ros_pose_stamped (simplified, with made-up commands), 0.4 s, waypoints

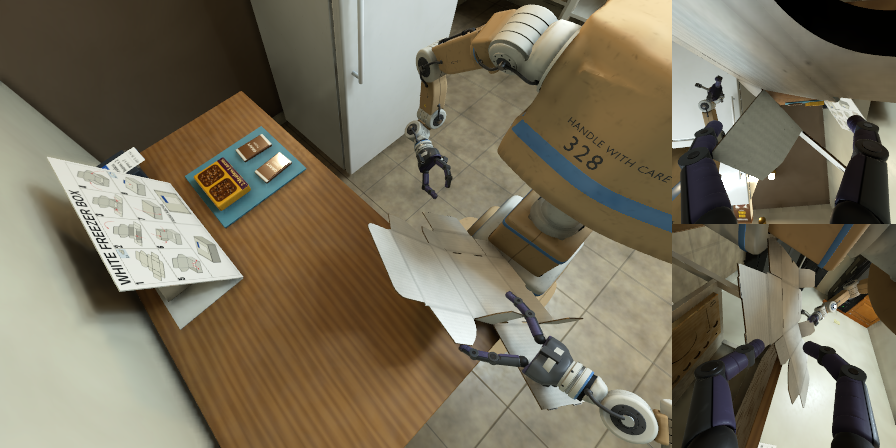R 115 -288 749, 52 85 -3, -36 25 90, 45, tips 0 -31 146, 0 30 146. L 395 27 881, 0 -93 -37, 100 -2 5, 126, tips 0 81 142, 0 -80 142. Base. Camera 667 -76 1574, -25 -38 -89, -73 67 -8
right_pose: {position: {x: 0.1153, y: -0.2881, z: 0.7494}, orientation: {x: 0.035, y: 0.718, z: 0.611, w: 0.332}}
right_gripper: {position: 0.0448}
right_thumb: {thumb_x: 0.0000, thumb_y: -0.0312, thumb_z: 0.1457}
right_index: {index_x: 0.0000, index_y: 0.0302, index_z: 0.1465}
left_pose: {position: {x: 0.3954, y: 0.0267, z: 0.8810}, orientation: {x: 0.601, y: 0.571, z: -0.385, w: 0.406}}
left_gripper: {position: 0.1261}
left_thumb: {thumb_x: 0.0000, thumb_y: 0.0811, thumb_z: 0.1416}
left_index: {index_x: 0.0000, index_y: -0.0804, index_z: 0.1425}
base: {forward: 0.0000, left: 0.0000, turn_left: 0.000}

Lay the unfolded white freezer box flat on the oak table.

right_pose: {position: {x: 0.1167, y: -0.2687, z: 0.6943}, orientation: {x: 0.087, y: 0.719, z: 0.600, w: 0.340}}
right_gripper: {position: 0.0451}
right_thumb: {thumb_x: 0.0000, thumb_y: -0.0314, thumb_z: 0.1458}
right_index: {index_x: 0.0000, index_y: 0.0309, index_z: 0.1463}
left_pose: {position: {x: 0.3958, y: 0.0269, z: 0.8807}, orientation: {x: 0.600, y: 0.571, z: -0.385, w: 0.406}}
left_index: {index_x: 0.0000, index_y: -0.0810, index_z: 0.1433}
